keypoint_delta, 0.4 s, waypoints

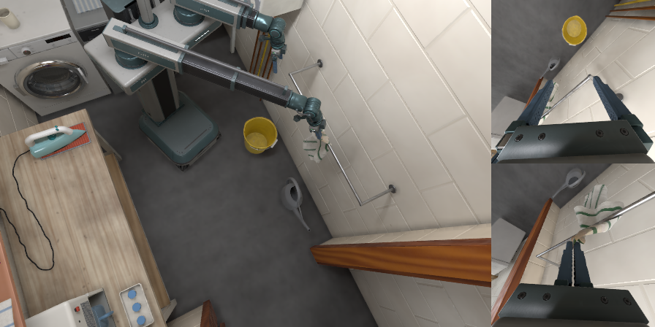R 500 1298 523, 44 88 -16, 33 0 94, 3. L 316 1318 917, 23 97 -8, 34 0 94, 80. Camera 2547, 11 96 28, 99 -11 0

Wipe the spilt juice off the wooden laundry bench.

R499515500497499496500499504 L500515500501499501501500501
